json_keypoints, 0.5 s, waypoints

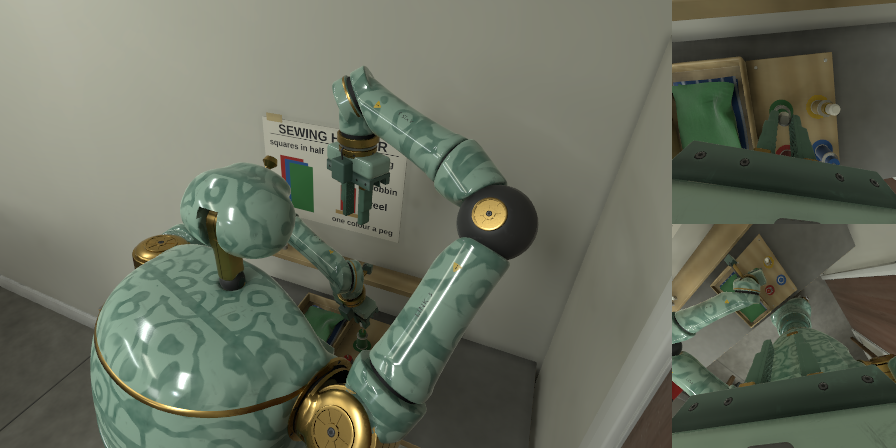R 316 -19 1354, 0 0 -100, -13 -99 0, 30. L 467 72 911, 34 0 -94, -3 -100 -1, 17. Base. Camera -196 -446 1749, 62 58 -53, 68 -73 1
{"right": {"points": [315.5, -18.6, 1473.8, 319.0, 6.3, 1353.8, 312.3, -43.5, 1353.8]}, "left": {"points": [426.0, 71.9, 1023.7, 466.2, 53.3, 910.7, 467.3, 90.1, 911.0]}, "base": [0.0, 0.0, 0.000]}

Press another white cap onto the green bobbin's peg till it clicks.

{"right": {"points": [315.0, -17.9, 1473.4, 319.4, 6.9, 1353.4, 311.9, -42.7, 1353.4]}, "left": {"points": [425.9, 72.0, 1015.7, 466.3, 57.1, 902.7, 467.2, 86.3, 903.0]}, "base": [0.3, 0.0, -0.001]}
